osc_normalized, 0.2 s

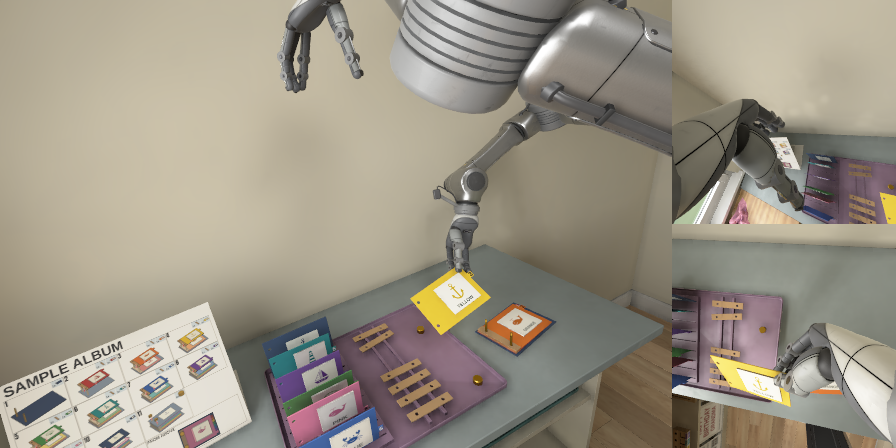R 534 -152 200, -21 83 -51, 35 -42 -84, 0, tips 18 45 134, 26 58 135, 6 58 135, -11 57 131. L 691 73 706, 0 0 -100, -100 0 0, 104, tips 9 10 133, 25 -112 135, 6 -113 135, -11 -113 131. Base. Camera 379 609 690, 51 -77 -38, -86 -48 -18

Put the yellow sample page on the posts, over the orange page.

[-0.220, -0.229, -0.130, 0.110, 0.219, -0.004, 1.00, 0.000, 0.000, 0.000, 0.000, 0.000, 0.000, 0.000, 0.000, 0.000, 0.000, 0.000, 0.000, 0.000, -0.003, 0.000, 0.000, 0.000, 0.000, -1.00, 0.000, 0.000, 0.000, 0.000, 0.000, 0.000, 0.000, 0.000, 0.000, 0.000, 0.000, 0.000, 0.000, 0.000, 0.000]
